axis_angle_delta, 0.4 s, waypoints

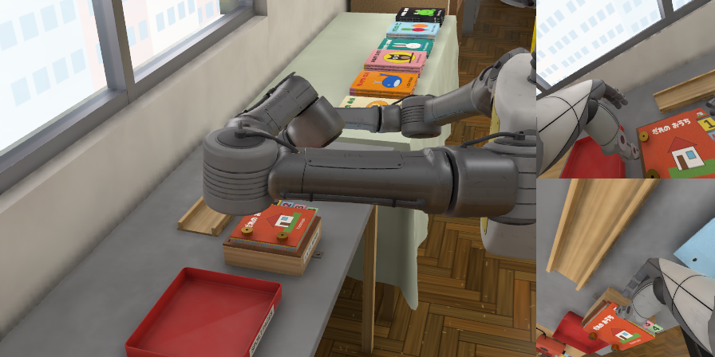R 624 -170 69, 0 98 -19, 0 -19 -98, 10, tips 15 32 134, 16 69 135, 7 47 81, -11 43 71. L 586 20 179, 22 -9 -97, -96 -17 -21, 86, tips 10 -1 134, 26 -102 136, 6 -104 135, -11 -44 71. Base. Camera 139 1069 816, 32 -82 -47, -94 -34 -5

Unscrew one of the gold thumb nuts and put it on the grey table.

right position: 0.0 0.0 0.0; gripper: 1.0; thumb: 0.0 0.0 0.0; index: 0.0 0.1 0.1; middle: 0.0 0.1 0.0; ring: 0.0 0.0 0.1
left position: 0.5 0.0 -1.6; rotation: 0.20 0.21 -0.96 13.7; gripper: 5.5; thumb: 0.3 -1.7 0.0; index: 0.0 1.7 0.0; middle: 0.0 1.8 0.0
base: 0.0 0.0 0.0
